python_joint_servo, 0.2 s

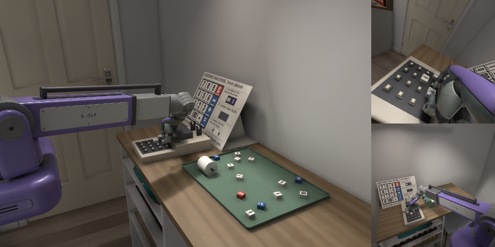R joints -17 81 127 40 -79 -71, 581 290 49, -20 3 -98, 10 100 1, 1, tips 17 32 104, 19 63 105, 7 32 70, -8 29 64, -18 31 56. Torso joints 695. Base. Camera 163 -818 558, 40 85 -34, 90 -44 -4
arm.servo_j([-0.289, 1.418, 0.127, 0.692, -1.375, -1.241])
arm.gripper.move(0.001)
arm.move_thumb(0.017, 0.032, 0.104)
arm.move_index(0.019, 0.063, 0.105)
arm.move_middle(0.007, 0.032, 0.070)
arm.move_ring(-0.008, 0.029, 0.064)
arm.move_little(-0.018, 0.031, 0.056)
torso.move(0.695)
base.move(0.000, 0.000, 0.000)

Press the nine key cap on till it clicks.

arm.servo_j([-0.291, 1.432, 0.129, 0.660, -1.400, -1.223])
arm.gripper.move(0.005)
arm.move_thumb(0.017, 0.029, 0.104)
arm.move_index(0.018, 0.067, 0.106)
arm.move_middle(0.007, 0.032, 0.073)
arm.move_ring(-0.008, 0.029, 0.066)
arm.move_little(-0.017, 0.031, 0.057)
